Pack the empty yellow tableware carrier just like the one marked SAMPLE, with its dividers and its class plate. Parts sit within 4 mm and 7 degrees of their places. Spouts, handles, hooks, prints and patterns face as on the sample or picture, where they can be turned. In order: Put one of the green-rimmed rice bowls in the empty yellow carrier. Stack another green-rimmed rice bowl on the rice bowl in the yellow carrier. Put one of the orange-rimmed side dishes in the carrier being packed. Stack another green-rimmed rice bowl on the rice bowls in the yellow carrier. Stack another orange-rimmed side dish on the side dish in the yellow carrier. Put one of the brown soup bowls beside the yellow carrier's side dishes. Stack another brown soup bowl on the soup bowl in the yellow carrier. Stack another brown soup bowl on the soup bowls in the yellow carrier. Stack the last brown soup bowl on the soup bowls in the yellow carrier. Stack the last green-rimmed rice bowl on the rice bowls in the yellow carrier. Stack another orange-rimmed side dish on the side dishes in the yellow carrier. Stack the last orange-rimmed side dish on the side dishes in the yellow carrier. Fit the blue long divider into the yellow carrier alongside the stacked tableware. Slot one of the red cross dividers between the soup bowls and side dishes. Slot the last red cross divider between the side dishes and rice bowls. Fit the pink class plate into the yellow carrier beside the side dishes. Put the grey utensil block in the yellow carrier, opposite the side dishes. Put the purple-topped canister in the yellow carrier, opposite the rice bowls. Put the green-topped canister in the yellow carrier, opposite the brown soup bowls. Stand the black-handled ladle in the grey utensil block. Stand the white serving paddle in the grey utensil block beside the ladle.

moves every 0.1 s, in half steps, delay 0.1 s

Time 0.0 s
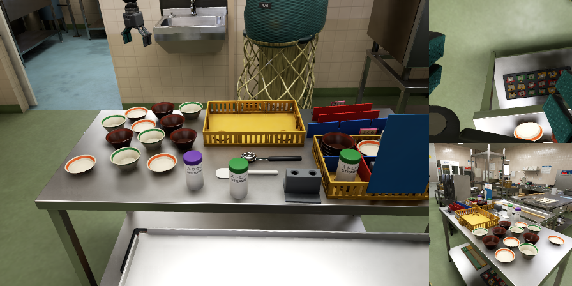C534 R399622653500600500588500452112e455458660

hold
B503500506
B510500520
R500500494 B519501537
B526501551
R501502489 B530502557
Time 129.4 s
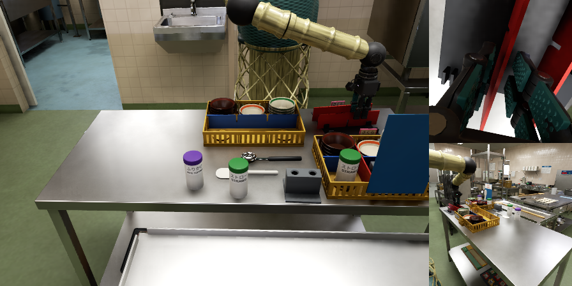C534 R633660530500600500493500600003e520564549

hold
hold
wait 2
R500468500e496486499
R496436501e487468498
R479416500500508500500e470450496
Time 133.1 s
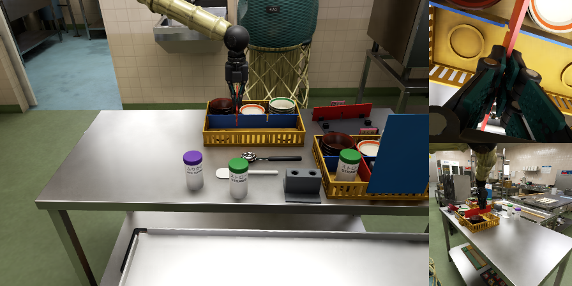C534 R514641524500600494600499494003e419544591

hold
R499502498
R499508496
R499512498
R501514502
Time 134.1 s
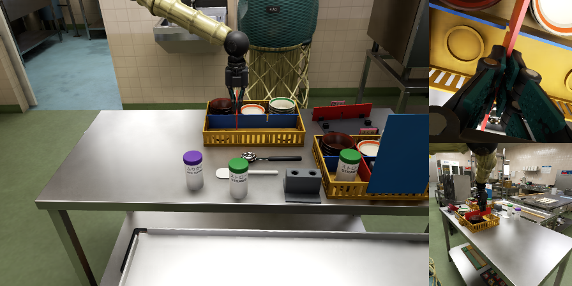C534 R514647524500600493600500494003e419547590

R501540502508500500500e509524489
R500544500508500500500e509528489
R500546500506500500500
R502536499
R501526498
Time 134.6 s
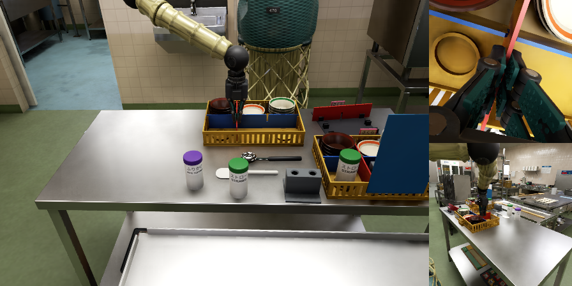C534 R514658523500600499600500494003e422554587

hold
R500502500
hold
hold
R500500500500500500510
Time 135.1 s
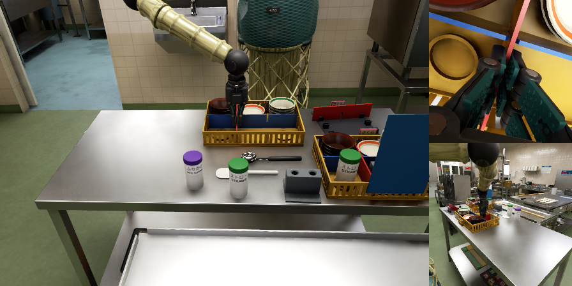C534 R514660523500600500600500494003e423555586

R500500500500500500505
hold
hold
hold
hold
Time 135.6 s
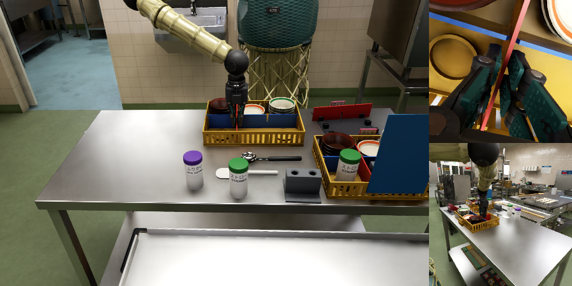C534 R513660523500600500600500494011e422555586

R502464501e495482506
R507432502500498500504e492464509
R533432507500486500500e508466493
R562450511500474500508e526476476
R581472513501468502500e539488463
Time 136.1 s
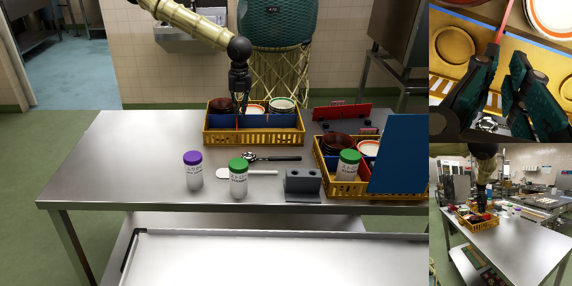C534 R520647525501600499600500504021e424548585

R588484514500464500504e551490456
R588490516500464500500e555496454
R586488516500464500503e554496457
R588490516500464500500e555496459
R588492516500464500500e562498456
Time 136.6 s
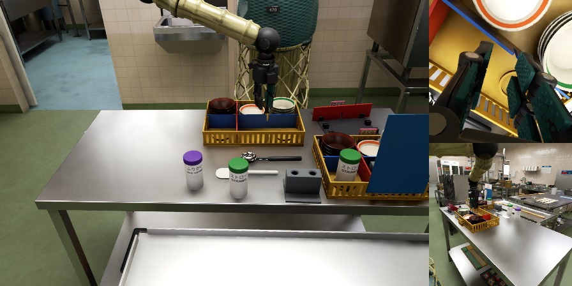C534 R542644529500600499594500535028e436546575

R588494516502464499500e563500458
R588496516501464498500e562502463
R586500516500464500500e563504465
R586496514500464500500e568504463
R588498514500464500500e567506466
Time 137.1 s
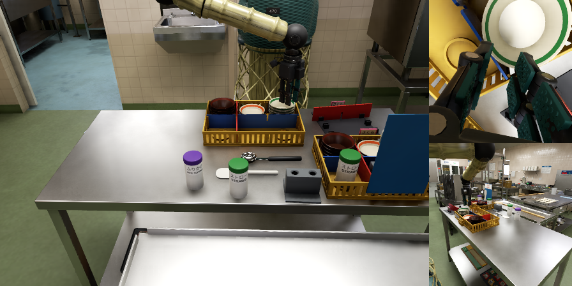C534 R566642533500600500576500565028e454547564

R588502516499464498500e570508469
R586502516499464498500e575504471
R586498514500464500500e577504473
R586498516500464500500e576506475
R588498516499464498500e575506478
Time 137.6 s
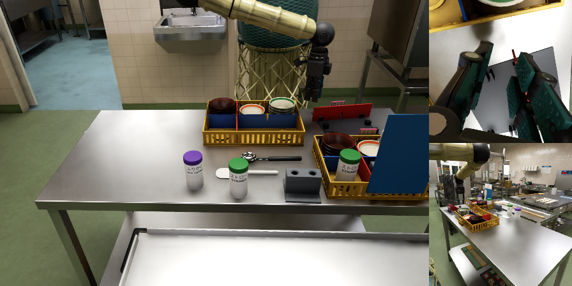C534 R590643537500600500549500587028e475548555

R588500516499464498500e580510480
R586502516500464500500e583512484
R587500518500464500500e581514486
R588496514499466498500e578506489
R586504514499466498500e577510492
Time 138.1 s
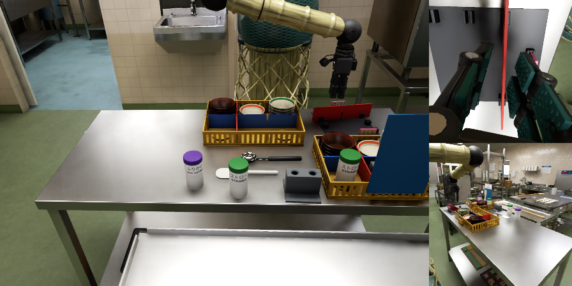C534 R615642542500600500517500599028e497550550

R580512518500466500500e580516495
R562520511500474500500e558520497
R538528508499484498500
R517518501
R503510503500498500500
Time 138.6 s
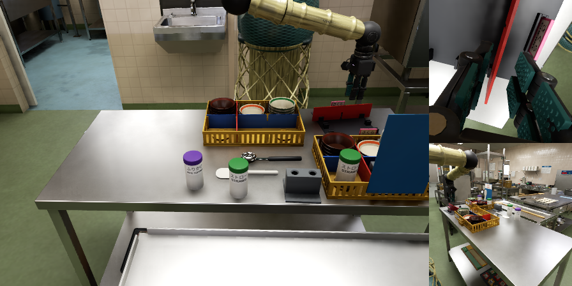C534 R632648545500600501493499600028e516555549

hold
hold
R499522498
R499542498
R500546500e504530501
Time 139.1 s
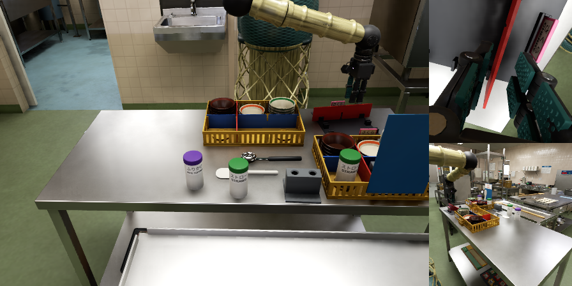C534 R631651545500600501493499600028e516556549

R500540500e504532501
R501532502
R501522502
R500512500
R500504500
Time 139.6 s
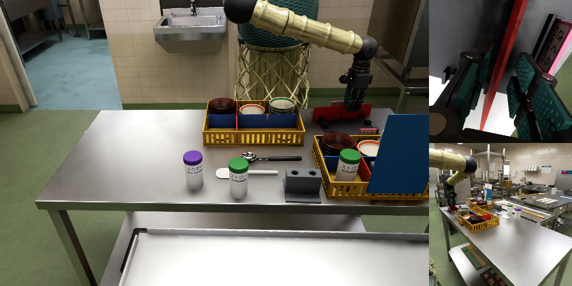C534 R632660545500600501493499600028e518562549

hold
R500500500500500500471
hold
hold
hold
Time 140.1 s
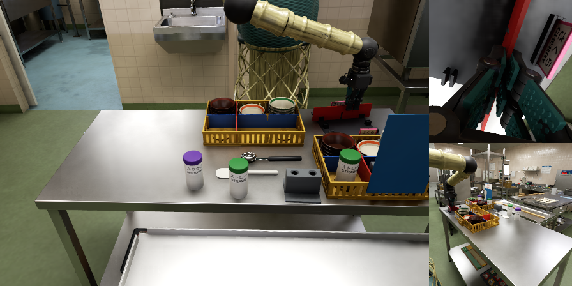C534 R632660545500600501493499600003e518562549

hold
hold
R500468500e496486499
R498436499e485464498
R484414496500508500500e474452497
R469408493501518502500e463444501
